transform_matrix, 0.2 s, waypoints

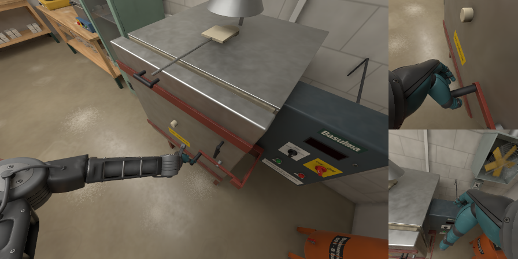R 274 -354 1699, 31 14 -94, 37 -93 -2, 96, tips 15 -12 123, 21 106 124, 4 106 125, -13 107 122. L 461 -44 1051, -6 -70 -72, -67 -50 55, 51, tips 15 -14 124, 21 -79 125, 4 -80 126, -13 -80 122. Base. Camera 228 -15 1722, 52 -11 -85, -21 -98 0
right matrix: 0.873 0.375 0.312 0.274 0.347 -0.927 0.143 -0.354 0.343 -0.017 -0.939 1.699; gripper: 0.096; thumb: 0.015 -0.012 0.123; index: 0.021 0.106 0.124; middle: 0.004 0.106 0.125; ring: -0.013 0.107 0.122
left matrix: 0.741 -0.669 -0.060 0.461 -0.511 -0.504 -0.696 -0.044 0.435 0.547 -0.716 1.051; gripper: 0.051; thumb: 0.015 -0.014 0.124; index: 0.021 -0.079 0.125; middle: 0.004 -0.080 0.126; ring: -0.013 -0.080 0.122
base: 0.000 0.000 0.000

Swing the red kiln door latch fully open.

right matrix: 0.873 0.375 0.312 0.274 0.347 -0.927 0.143 -0.354 0.343 -0.016 -0.939 1.700
left matrix: 0.742 -0.668 -0.060 0.459 -0.511 -0.504 -0.697 -0.066 0.435 0.547 -0.715 1.030; gripper: 0.043; thumb: 0.015 -0.019 0.124; index: 0.021 -0.076 0.125; middle: 0.004 -0.076 0.126; ring: -0.013 -0.076 0.122
